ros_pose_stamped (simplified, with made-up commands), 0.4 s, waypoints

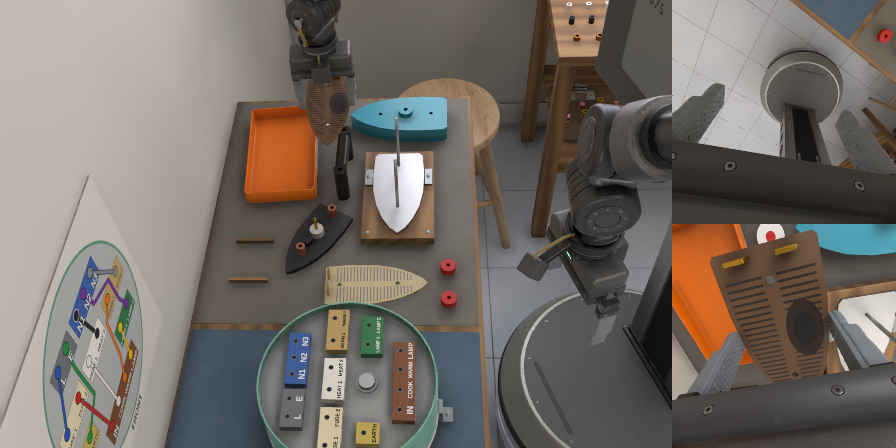R 527 -425 916, -1 1 -100, -96 27 1, 83. L 347 202 1052, 0 0 -100, 0 -100 0, 110. Base. Camera 712 675 1930, -9 -62 -78, -96 27 -10
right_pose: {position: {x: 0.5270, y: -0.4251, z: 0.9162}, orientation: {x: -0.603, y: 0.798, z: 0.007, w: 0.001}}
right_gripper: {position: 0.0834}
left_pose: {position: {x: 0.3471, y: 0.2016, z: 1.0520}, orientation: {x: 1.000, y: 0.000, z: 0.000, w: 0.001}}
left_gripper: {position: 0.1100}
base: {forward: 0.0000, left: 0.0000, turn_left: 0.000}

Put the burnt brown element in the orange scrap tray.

right_pose: {position: {x: 0.5498, y: -0.4531, z: 0.8879}, orientation: {x: -0.608, y: 0.794, z: 0.003, w: 0.000}}
right_gripper: {position: 0.0675}
left_pose: {position: {x: 0.3473, y: 0.2015, z: 1.0520}, orientation: {x: 1.000, y: 0.000, z: 0.000, w: 0.000}}
base: {forward: -0.0002, left: 0.0000, turn_left: 0.000}
